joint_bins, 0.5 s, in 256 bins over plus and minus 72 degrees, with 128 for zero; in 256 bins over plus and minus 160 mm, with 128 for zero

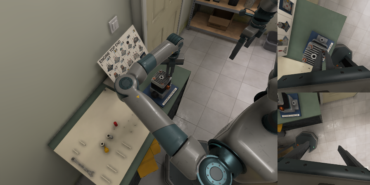R joints 159 -16 130 133 35 51 109, 354 -402 327, 0 0 -100, 0 -100 0, 128. L joints 94 7 -87 93 -86 93 44, 558 -75 191, 0 0 -100, -68 -74 0, 12. Torso joints 742. Base. Camera 168 412 988, 44 -27 -86, -62 -78 -6

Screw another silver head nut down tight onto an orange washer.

128 128 128 128 128 128 128 255 126 128 130 128 126 130 26 0 128 128 128 128
